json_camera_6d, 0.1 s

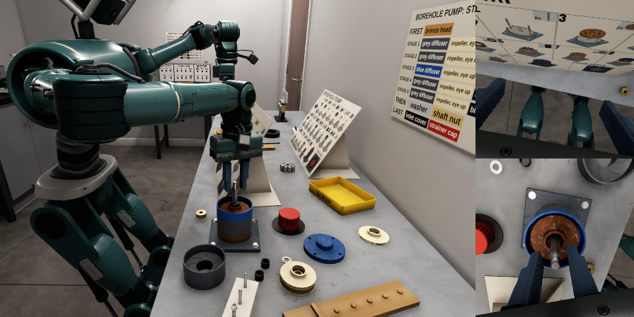R -6 63 680, -2 93 36, -92 12 -38, 28. L -34 -187 945, -1 93 37, 0 37 -93, 110. Base. Camera 457, 1 -93 -37
{"right": {"position": [-0.006, 0.063, 0.680], "rotation": [0.395, 0.343, -0.852, -0.918, 0.123, -0.376], "gripper": 0.028}, "left": {"position": [-0.034, -0.187, 0.945], "rotation": [1.000, 0.010, 0.009, 0.005, 0.369, -0.929], "gripper": 0.110}, "base": [0.000, 0.000, 0.000]}

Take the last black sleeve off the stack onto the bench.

{"right": {"position": [-0.007, 0.094, 0.692], "rotation": [0.396, 0.343, -0.852, -0.918, 0.124, -0.376], "gripper": 0.028}, "left": {"position": [-0.034, -0.186, 0.946], "rotation": [1.000, 0.010, 0.009, 0.005, 0.369, -0.929], "gripper": 0.110}, "base": [0.000, 0.000, 0.000]}
